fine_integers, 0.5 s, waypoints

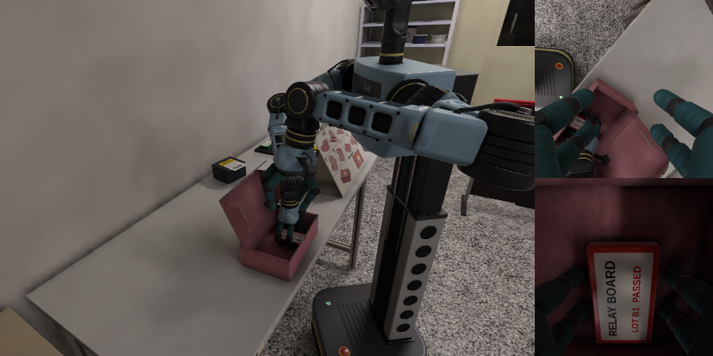R 348 56 838, 0 0 -100, -54 -84 0, 69, tips 18 -43 131, 19 42 131, -19 42 131, -19 -42 131. L 395 299 1145, 21 0 -98, 97 11 21, 52, tips 19 34 131, 19 -34 131, -19 -34 131, -19 34 131. Base. Camera 474 841 1501, -7 -88 -48, -99 10 -5
34783,5562,83825,30114,-8807,-20,6861,1845,-4269,13111,1857,4212,13109,-1857,4230,13111,-1857,-4246,13119,39550,29867,114512,19878,22181,2107,5241,1856,3413,13129,1857,-3448,13114,-1857,-3431,13092,-1857,3403,13077,0,0,0

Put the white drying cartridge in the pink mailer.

34272,5670,91398,30115,-8806,-23,6920,1846,-4356,13111,1857,4246,13105,-1857,4319,13102,-1857,-4258,13123,39556,29849,114518,19876,22180,2097,5263,1856,3451,13131,1857,-3482,13098,-1857,-3434,13087,-1857,3458,13076,-3,-10,-1
